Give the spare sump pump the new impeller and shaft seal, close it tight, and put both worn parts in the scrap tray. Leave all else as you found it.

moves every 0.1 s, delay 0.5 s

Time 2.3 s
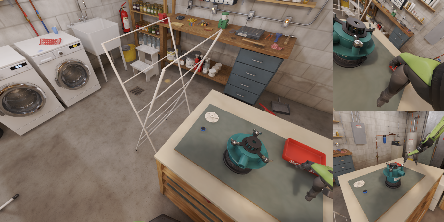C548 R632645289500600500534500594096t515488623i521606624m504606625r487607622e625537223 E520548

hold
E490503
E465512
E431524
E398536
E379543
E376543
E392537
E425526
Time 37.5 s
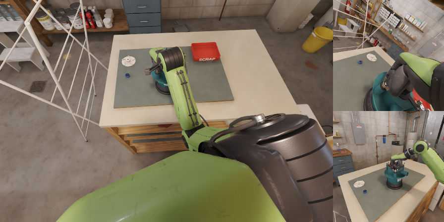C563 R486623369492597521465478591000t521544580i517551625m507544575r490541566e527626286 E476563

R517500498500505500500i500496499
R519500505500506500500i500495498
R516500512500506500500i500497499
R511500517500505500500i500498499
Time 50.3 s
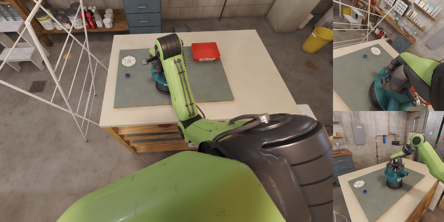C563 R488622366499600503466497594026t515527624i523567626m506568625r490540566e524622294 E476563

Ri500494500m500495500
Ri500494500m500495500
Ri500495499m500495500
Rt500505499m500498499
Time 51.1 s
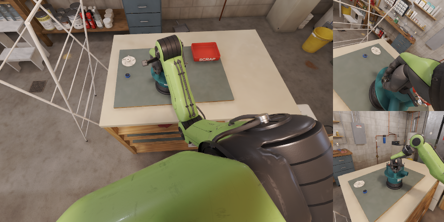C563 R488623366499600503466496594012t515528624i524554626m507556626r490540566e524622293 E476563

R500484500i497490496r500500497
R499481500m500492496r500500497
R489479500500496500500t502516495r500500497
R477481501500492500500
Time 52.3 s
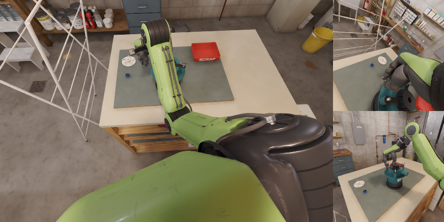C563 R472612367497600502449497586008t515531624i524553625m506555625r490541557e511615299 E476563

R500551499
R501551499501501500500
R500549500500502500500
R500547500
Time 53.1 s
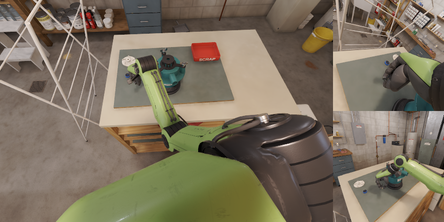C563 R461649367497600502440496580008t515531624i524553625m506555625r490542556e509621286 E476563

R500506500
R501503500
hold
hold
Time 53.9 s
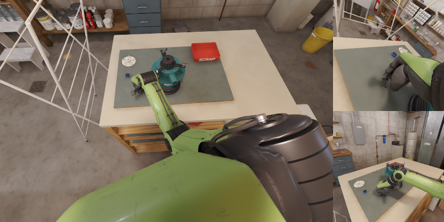C563 R461666367498600503442496581008t515531624i524553625m506555625r490542556e511623283 E476563

R500498500t500496500i500502500m500503500
R500494499t500495500i500503500m500503500
R500487500t500489500i500516499m500513500r500499504
R500481499500499500500t500489500i500518499m500515500r500499505
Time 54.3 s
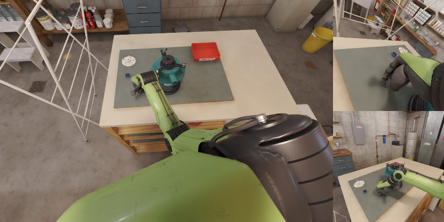C563 R461666367498600503442496581009t515530624i524554626m506556625r490543556e511623283 E476563

R500469500t500494501r500499507
R500459500500499500500t500499500i500506500r500499506
R500450501500499500500
R500446500499499500500
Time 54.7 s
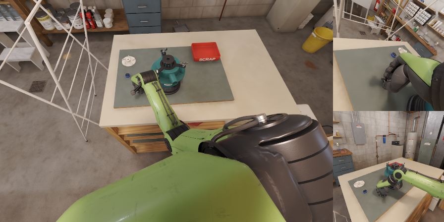C563 R461664367498600503442496581018t515526624i524557626m506560625r490542556e511623283 E476563

R500444500499499500500r500500501
R501444502
R507446507500502500500
R515450514500507500500
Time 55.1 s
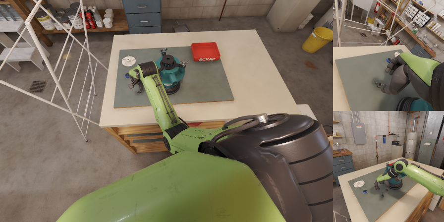C563 R461650367497600503441496580041t515518624i524574625m506574625r490540565e510622284 E476563

R526464523500512500500
R535479531500516499500
R541491536500518499500
R543498538500519499500
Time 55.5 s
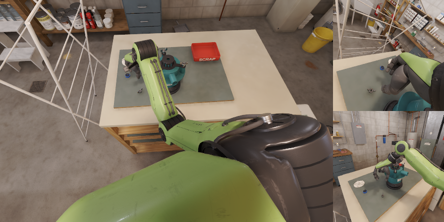C563 R462627368497600502440496580040t515519624i524574625m506574625r490540566e506618291 E476563

R543500538500518500500
R541500536501517500500
R536502531501514500500
R529504524500511500500
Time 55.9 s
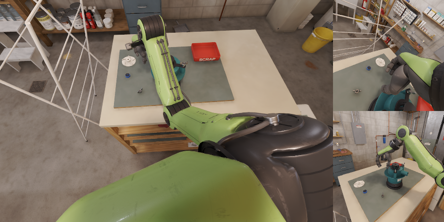C563 R473614378498600503455496589040t515519624i524574625m506574625r490540566e510612303 E476563

R517503514500506500500
hold
hold
hold
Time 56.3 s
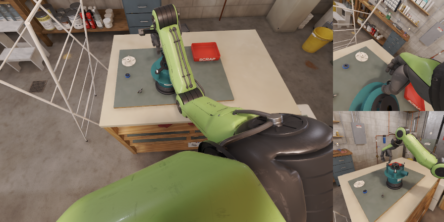C563 R490614393499600503480496598040t515519624i524574625m506574625r490540566e521608312 E476563

hold
hold
R501500500
R501500500500500500500
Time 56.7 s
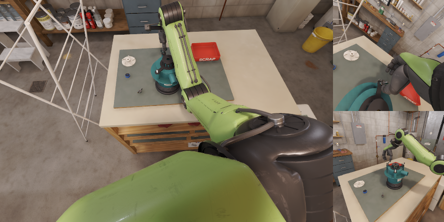C563 R496615398499600503487497599040t515519624i524574625m506574625r490540566e526605315 E476563

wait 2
R499505501t500504500i500496500m500495500
R499511501
R499515500500499500500t500504500i500496500m500495500
R499515500t500503500i500496500m500495500
R499512500t500503500i500496500m500495500
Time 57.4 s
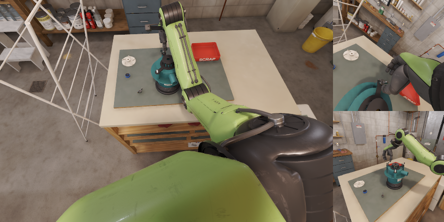C563 R496615398499600504487496599040t515519624i524574625m506574625r490540566e526606315 E476563

R500509500t500503500i500496500m500495500
Rt500503500i500496500m500495500
Rt500503500i500496500m500495500
Rt500504500i500495500m500495500
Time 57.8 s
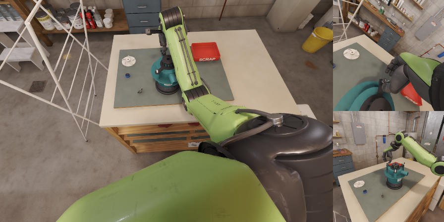C563 R496619398500600504487496599031t515523624i524570625m506569625r490540566e527607314 E476563

Rt500504500i500495500m500495500
Rt500504500i500495500m500495500
Rt499501500i500495500m500495500
Rt499499500i500495500m500499499
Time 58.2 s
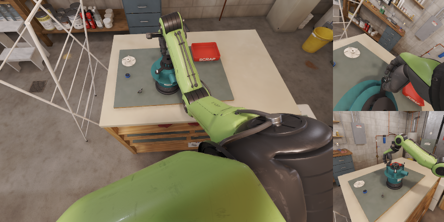C563 R496622399499600504486496599022t515526624i524565625m506562625r490540566e527608313 E476563

Ri500495500m500500499
Ri500495500
Rt500505499i499499499m500498499
Rt501510498i498497498m500496498r500500498
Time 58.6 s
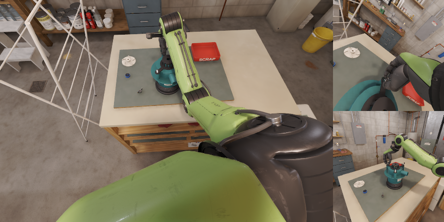C563 R496622399499600504486496599013t516530624i524559625m506557626r490540566e527608313 E476563

Rr500500497
Rt501509498i499496499m500496499r500500497
Rt501510497i499495498m500495498r500500497
Rt501512497i499493498m500494498r500500497
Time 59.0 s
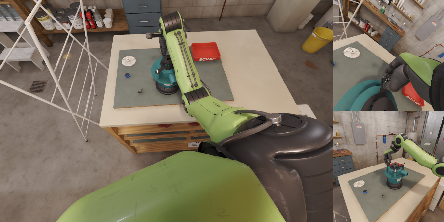C563 R496622399499600504486496599012t515528624i525554626m506556625r490540566e527608313 E476563

Rr500500497
Rt501511497i499494498r500500497
Rr500501497
R500496500
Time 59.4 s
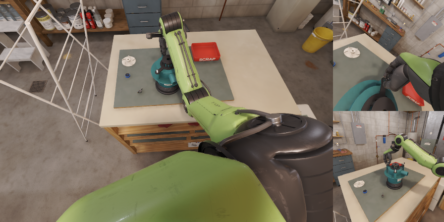C563 R496622399499600504486496599010t515531624i524555626m506556625r490540563e527608313 E476563

R500490500
R500484500m499494497r500501499
R498480499
R487478496500496500500
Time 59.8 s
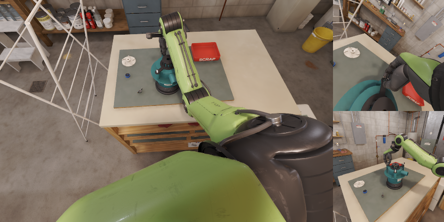C563 R496622399499600504486496599009t515531624i524554626m507555625r490540559e527608313 E476563

R473481491500491500500r499501499
R460488487500487500500
R451496483499484500500
R447501482500483500500
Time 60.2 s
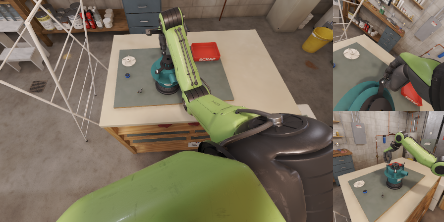C563 R496618398500600504487496599009t515531624i524554625m506555625r490542557e527607314 E476563

R448505482500483501500
R451515483500484500500
R455526485500486500500
R462537487500488500500
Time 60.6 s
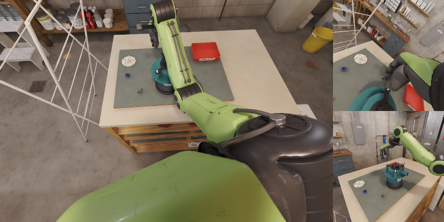C563 R484612394499600503473496596009t515531624i524554625m506555625r489543556e520604315 E476563

R467543488500490500500t501512496
R471546489500492501500t501514496m499493497
R473547490500493501500t502516495i498493497m499492496
R474548491500494500500i498492497
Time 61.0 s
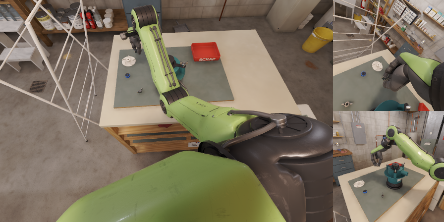C563 R463616388498600503450497587009t515531624i524554625m506555625r489543556e507604311 E476563

R473547491500494500500
R475546491501495500500t501516495
R477545492501495500500
R483539494
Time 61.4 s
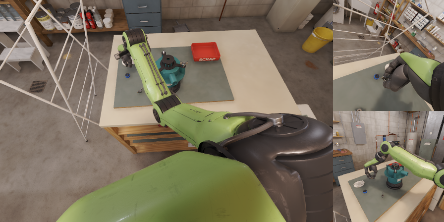C563 R450634383498600502439497579009t515531624i524554625m506555625r489543556e501607304 E476563

R490531496
R496522498
R498513499t500513496i498494497m500494497
Rt500511497i498495498m500495498
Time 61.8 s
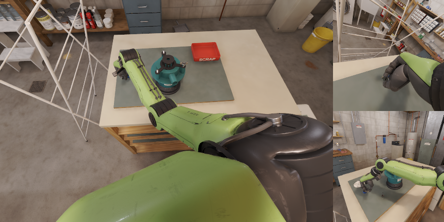C563 R439654379498600502433497574008t515531624i524554625m505555625r489543556e498607301 E476563

Rt500512497
Rt501513496i499493497m500494497
Rt501515496m500492496
Rt501512497i499494498m500494497
